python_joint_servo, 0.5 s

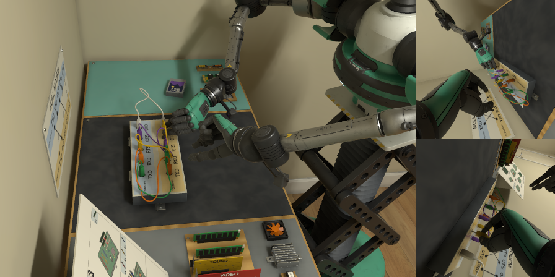R joints 73 62 -102 116 -19 -38 24, 552 -180 891, 85 -32 -42, 33 94 -4, 1, tips 15 35 124, 17 57 126, 7 45 63, -10 44 56, -22 42 51. L joints 126 39 -142 99 25 26 4, 558 57 1005, 71 -40 -58, 50 87 0, 14, tips 15 -26 125, 15 -67 126, 6 -44 74, -10 -40 66, -21 -39 59. Torso joints 275. Base. Camera 842 733 1629, -33 -71 -63, -93 37 7
right.servo_j([1.280, 1.075, -1.777, 2.022, -0.324, -0.658, 0.412])
right.gripper.move(0.001)
right.move_thumb(0.015, 0.035, 0.124)
right.move_index(0.017, 0.057, 0.126)
right.move_middle(0.007, 0.045, 0.063)
right.move_ring(-0.010, 0.044, 0.056)
right.move_little(-0.022, 0.042, 0.051)
left.servo_j([2.201, 0.686, -2.484, 1.732, 0.442, 0.459, 0.075])
left.gripper.move(0.014)
left.move_thumb(0.015, -0.026, 0.125)
left.move_index(0.015, -0.067, 0.126)
left.move_middle(0.006, -0.044, 0.074)
left.move_ring(-0.010, -0.040, 0.066)
left.move_little(-0.021, -0.039, 0.059)
torso.move(0.275)
base.move(0.000, 0.000, 0.000)

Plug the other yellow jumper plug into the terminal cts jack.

right.servo_j([1.274, 1.073, -1.778, 2.018, -0.329, -0.658, 0.415])
right.gripper.move(0.000)
right.move_thumb(0.020, 0.054, 0.117)
right.move_index(0.020, 0.035, 0.116)
right.move_middle(0.007, 0.044, 0.063)
right.move_ring(-0.010, 0.044, 0.055)
left.servo_j([2.202, 0.687, -2.484, 1.733, 0.441, 0.459, 0.075])
left.move_thumb(0.014, -0.027, 0.124)
left.move_index(0.015, -0.068, 0.125)
left.move_ring(-0.010, -0.041, 0.066)
left.move_little(-0.021, -0.040, 0.059)
